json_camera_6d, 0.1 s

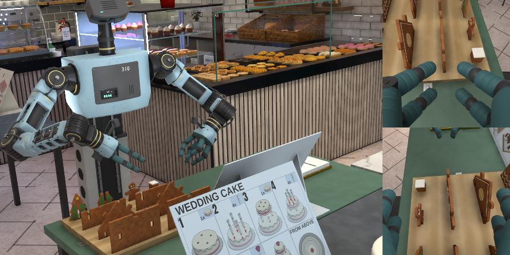R -204 105 1686, 67 46 58, 56 20 -80, 112, tips 19 -66 131, 19 66 131, -19 66 131, -19 -66 131. L -11 107 1820, -60 77 -22, -56 -20 80, 23, tips 19 20 131, 19 -19 131, -19 -19 131, -19 19 131. Base. Camera 736, -5 -96 -28
{"right": {"position": [-0.204, 0.105, 1.686], "rotation": [0.491, -0.862, 0.126, 0.562, 0.203, -0.802], "gripper": 0.112, "thumb": [0.019, -0.066, 0.131], "index": [0.019, 0.066, 0.131], "middle": [-0.019, 0.066, 0.131], "ring": [-0.019, -0.066, 0.131]}, "left": {"position": [-0.011, 0.107, 1.820], "rotation": [-0.572, -0.607, -0.552, -0.558, -0.205, 0.804], "gripper": 0.023, "thumb": [0.019, 0.020, 0.131], "index": [0.019, -0.019, 0.131], "middle": [-0.019, -0.019, 0.131], "ring": [-0.019, 0.019, 0.131]}, "base": [0.000, 0.000, 0.000]}

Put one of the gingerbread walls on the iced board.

{"right": {"position": [-0.204, 0.106, 1.685], "rotation": [0.491, -0.862, 0.125, 0.562, 0.204, -0.802], "gripper": 0.112, "thumb": [0.019, -0.066, 0.131], "index": [0.019, 0.066, 0.131], "middle": [-0.019, 0.066, 0.131], "ring": [-0.019, -0.066, 0.131]}, "left": {"position": [-0.012, 0.108, 1.820], "rotation": [-0.572, -0.606, -0.552, -0.558, -0.205, 0.804], "gripper": 0.024, "thumb": [0.019, 0.020, 0.131], "index": [0.019, -0.020, 0.131], "middle": [-0.019, -0.020, 0.131], "ring": [-0.019, 0.020, 0.131]}, "base": [0.005, -0.055, 0.026]}
